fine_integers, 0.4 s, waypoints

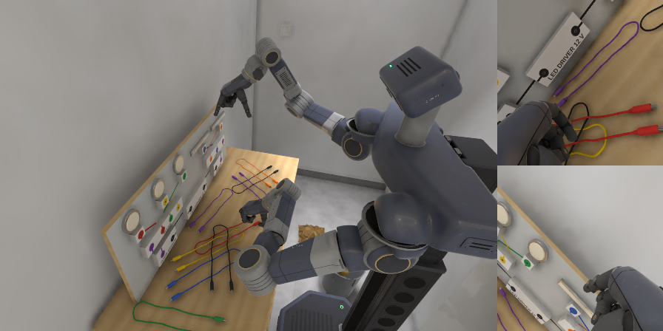R 534 -212 463, 0 0 -100, 99 17 0, 72, tips 15 -12 123, 15 105 124, 6 44 74, -10 40 66, -21 39 60. L 416 -61 84, 4 14 -99, -97 25 0, 27, tips 16 -18 108, 16 -75 108, 6 -43 75, -10 -40 66, -22 -39 59. Base. Camera 302 626 878, 16 -79 -59, -98 -21 2
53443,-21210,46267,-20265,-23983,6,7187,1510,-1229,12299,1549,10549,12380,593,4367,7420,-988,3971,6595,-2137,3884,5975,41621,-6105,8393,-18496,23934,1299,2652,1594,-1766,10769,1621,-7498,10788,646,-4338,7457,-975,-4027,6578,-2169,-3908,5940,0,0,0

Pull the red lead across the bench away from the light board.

53461,-21206,46255,-20267,-23986,11,7174,1492,-1200,12307,1569,10563,12422,592,4366,7409,-993,4007,6603,-2076,3899,6005,43864,-5041,7458,-20748,22104,1407,861,1711,-2835,10639,1795,-6177,10806,646,-4361,7404,-985,-4053,6590,-2143,-3908,5927,18,-6,0
